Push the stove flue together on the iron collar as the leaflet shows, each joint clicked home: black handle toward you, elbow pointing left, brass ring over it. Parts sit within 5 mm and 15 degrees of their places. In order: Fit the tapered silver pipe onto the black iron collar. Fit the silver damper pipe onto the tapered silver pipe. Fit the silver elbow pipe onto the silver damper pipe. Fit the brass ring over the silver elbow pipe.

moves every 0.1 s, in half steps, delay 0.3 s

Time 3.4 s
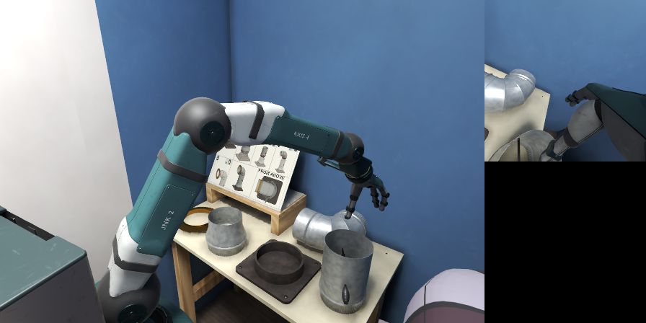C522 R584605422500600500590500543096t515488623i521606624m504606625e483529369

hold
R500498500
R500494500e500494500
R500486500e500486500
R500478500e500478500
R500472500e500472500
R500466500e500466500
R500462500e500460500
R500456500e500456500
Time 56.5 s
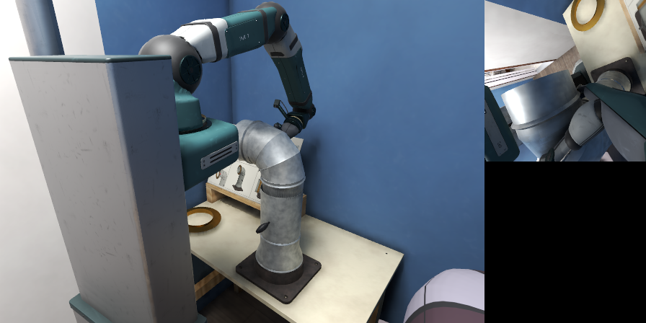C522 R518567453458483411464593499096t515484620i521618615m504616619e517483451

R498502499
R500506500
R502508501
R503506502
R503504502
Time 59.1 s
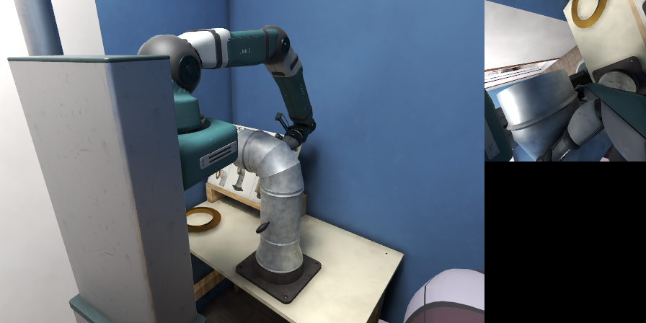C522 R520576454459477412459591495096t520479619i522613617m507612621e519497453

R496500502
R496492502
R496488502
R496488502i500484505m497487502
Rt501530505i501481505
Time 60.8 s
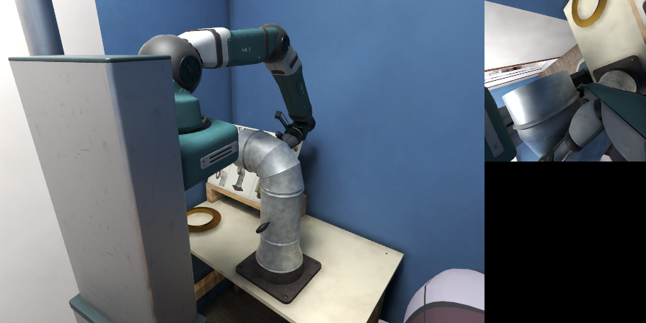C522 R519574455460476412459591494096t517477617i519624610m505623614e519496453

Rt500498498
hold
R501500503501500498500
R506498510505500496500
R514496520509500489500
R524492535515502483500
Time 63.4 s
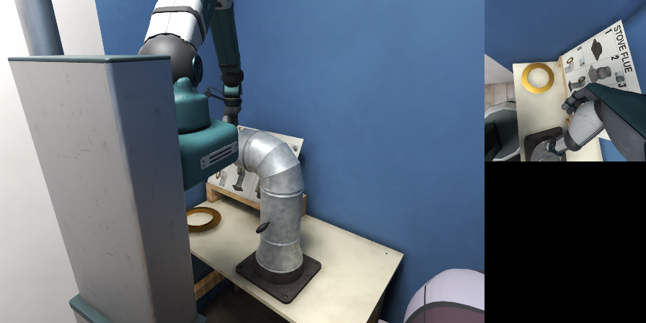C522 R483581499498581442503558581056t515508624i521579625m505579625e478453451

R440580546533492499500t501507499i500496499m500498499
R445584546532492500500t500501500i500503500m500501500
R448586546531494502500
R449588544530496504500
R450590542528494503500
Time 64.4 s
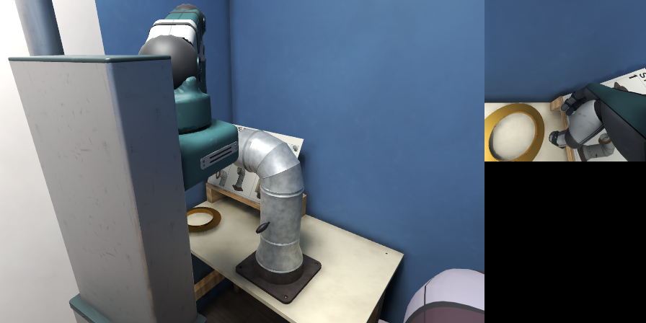C522 R455621524502600492492509599046t515516624i521577625m504577625e463482467

R481578517512500503500
R489574510508500502500
R495568504
R499558502
R500548500502500501500
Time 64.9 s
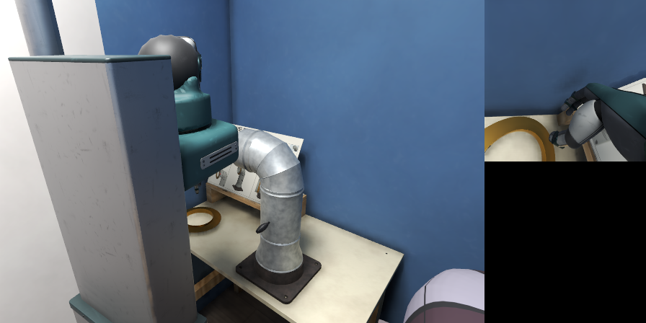C522 R447644532499600507489493599046t515516624i521577625m504577625e458511470

R501540498
R501532498
R503522499
R502514501
R500508500
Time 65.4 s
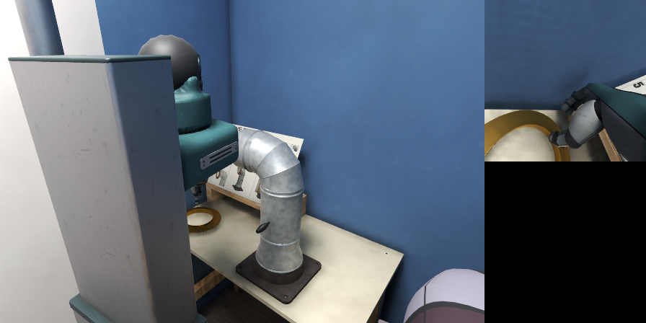C522 R447656532499600508489492599046t515516624i521577625m504577625e458522469

hold
hold
R503508506
R505516512
R505526512500500500500
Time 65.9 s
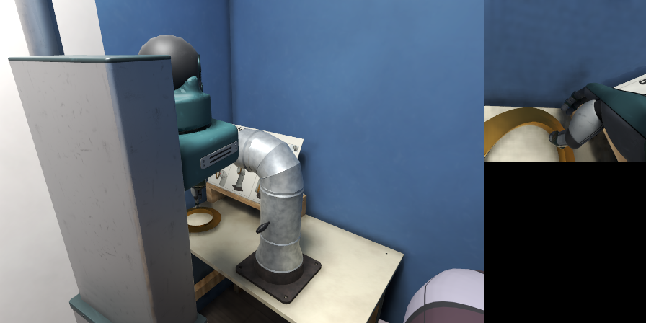C522 R447659532499600508489492599046t515516624i521577625m504577625e458526468

R504530514
R504530509
R502526504
R500522500
R500518500
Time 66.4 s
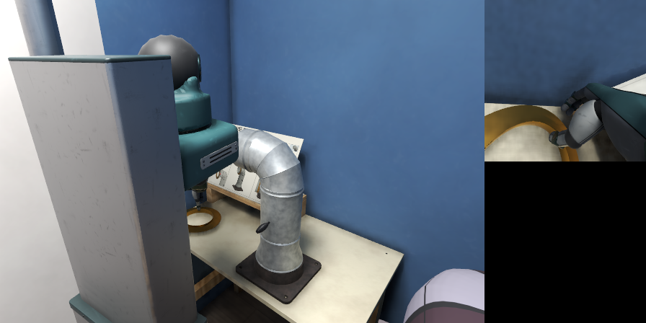C522 R448665535499600508490492599046t515516624i521577625m504577625e459535465

R500514500
R500510500
hold
hold
Rt500505500i500495500m500495500
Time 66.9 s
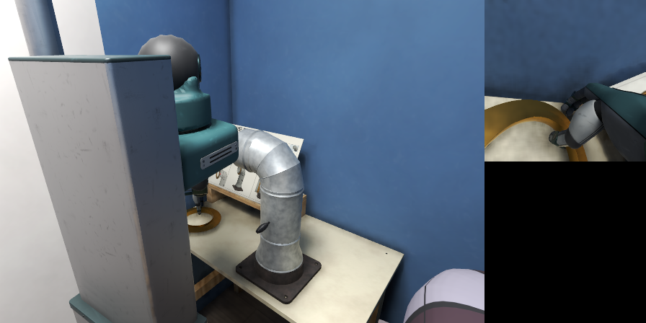C522 R448669536499600508490492599046t515516624i521577625m504577625e459541463

hold
Ri500495500m500495500
Rt500505500i500495500m500495500
Ri500495500m500495500
Rt500505500i500495500m500495500
Rt500505500i501500500m500495500
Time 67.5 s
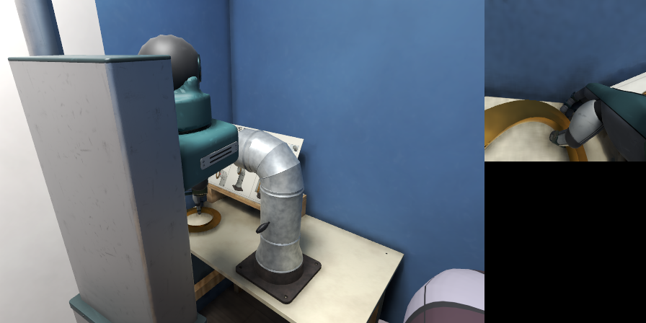C522 R448669536499600508490492599039t515518624i521572625m504572625e459541463

R503504499t500506500i500502500m500501500
Rt501506499i500496499m500499499
Rt501515496i499489497m500495498
Rt502524493i499483495m500491497
Rt502526492i499483495m500490497
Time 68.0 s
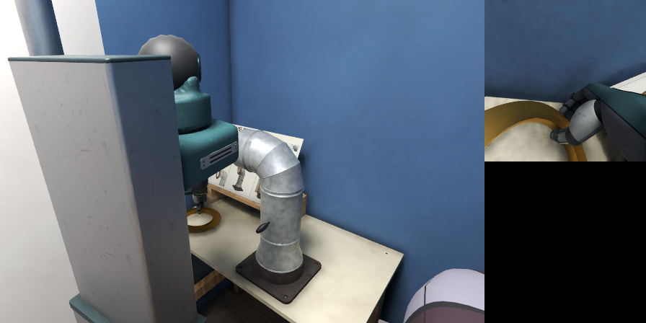C522 R448669535499600508490492599032t515522625i521569625m504568625e459541463

hold
hold
Rt502525493i500486496
Ri500485495m500491497
R500502500500500500500
hold
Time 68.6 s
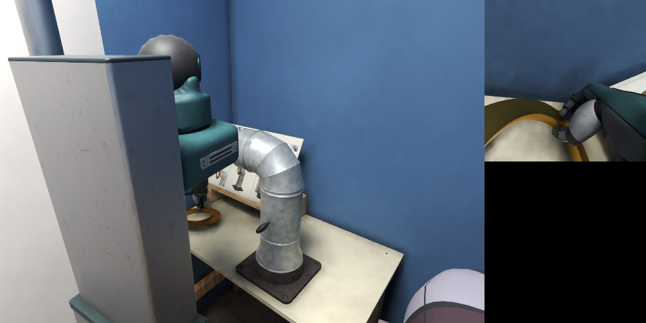C522 R448670536499600508490492599022t515527623i520563624m504565625e459541463

hold
R501498498
R501494498
R500486500
R502476501
R500470500
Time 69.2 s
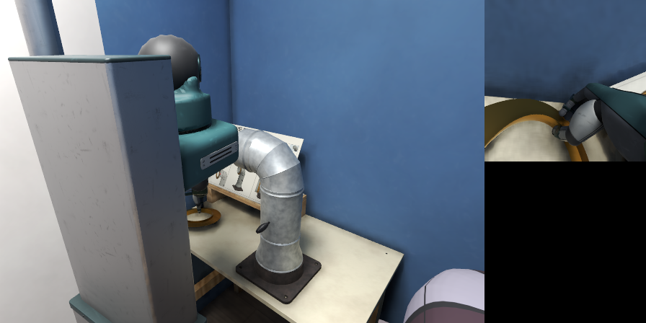C522 R448669535499600509490491599022t515527624i520563625m504565625e459541463

R500466500
R500470500
R500474500
R500484500
R500490500
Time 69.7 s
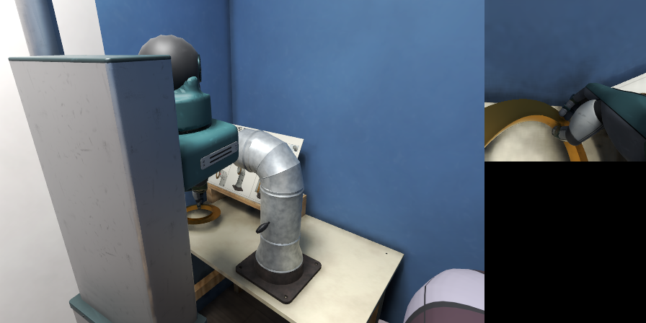C522 R448663536499600509490491599022t515527624i520562625m504565625e459532466

hold
hold
hold
R503484495495498497500
R505466487490494494500
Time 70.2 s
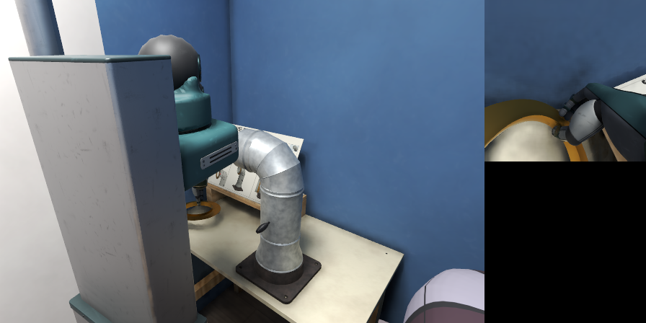C522 R448660536499600509490491599022t515527624i520562625m504565625e459529467

R510442478483490490500
R516426470476486486500
R519414465472484484500
R521412461470482484500
R523414458467480485500
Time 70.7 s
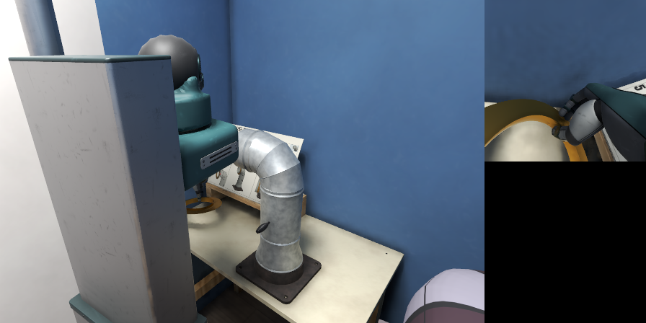C522 R451649531506600498483503598022t515526624i520562625m504565625e459514470

R523416458469480486500
R524420456468480488500
R525422454467478490500
R525424454467478490500
R526428452467478492500
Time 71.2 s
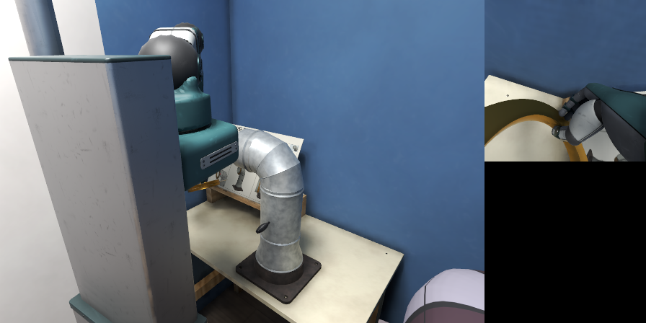C522 R457627519521595475468530590022t515527624i520562625m504565625e461489469

R527432451466478494500
R528434449468478495500
R529438450467480497500
R528444449468480500500
R526450452469480501500
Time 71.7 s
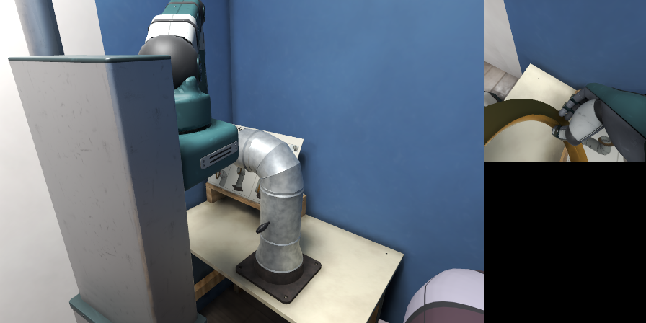C522 R464608505534583456454555570022t515527624i520563625m504565625e464473464

R526454452471482502500
R525460454473484503500
R522464455473486503500
R520468458475488504500
R518474462476488505500
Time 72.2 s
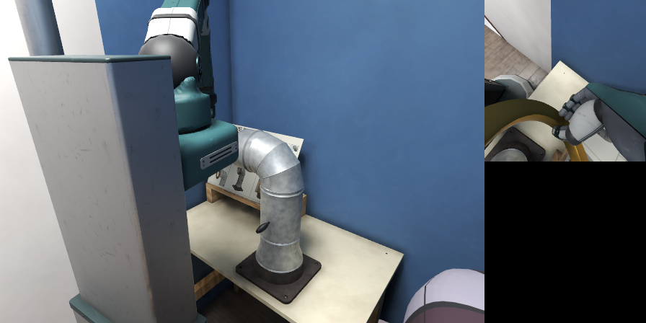C522 R471595492542571443444569545022t515527624i520563625m504565625e468466461

R516478465481490505500
R514480469484492504500
R513482470484494504500
R511486474485494505500
R508490479488494505500
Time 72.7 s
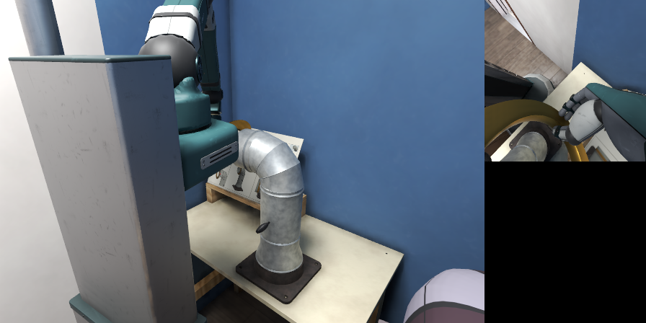C522 R477588482545562436437573526022t515527624i520563625m504565625e471463459

R506492482491496504500
R505492484492498502500
R505492487494498503500
R502496492
hold
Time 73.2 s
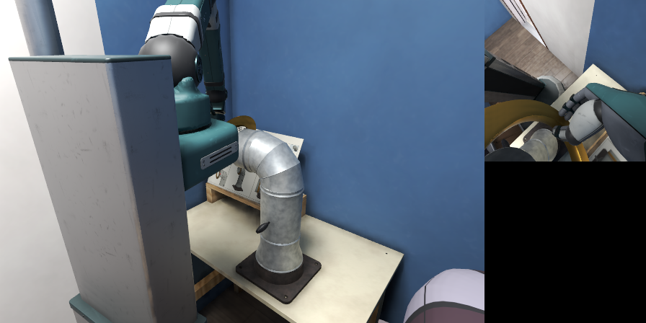C522 R480585476546557432433573516022t515527624i520562625m504565625e473463459

hold
hold
hold
Rt502523492i500490497m501487495
hold
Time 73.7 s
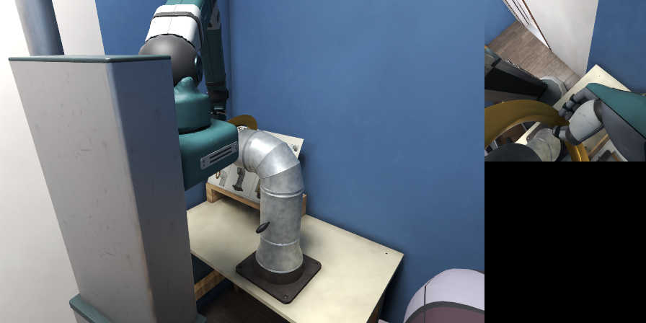C522 R480585475546556431433572514017t515530623i520556623m504567626e474463459

Rm501483495
hold
Rt502520493i500496499m501482494
hold
Rt501521492i500495498m501481492
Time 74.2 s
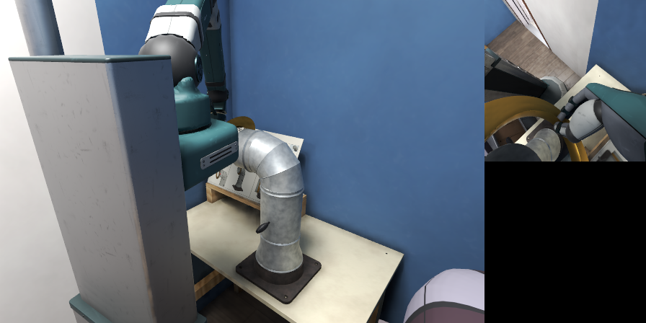C522 R480585475546556431433572514009t516534623i520548620m503569628e473463459

R504498500503500499500
R513496501504502500500
R519494499504502500500
R517496498503502502500
R517498491
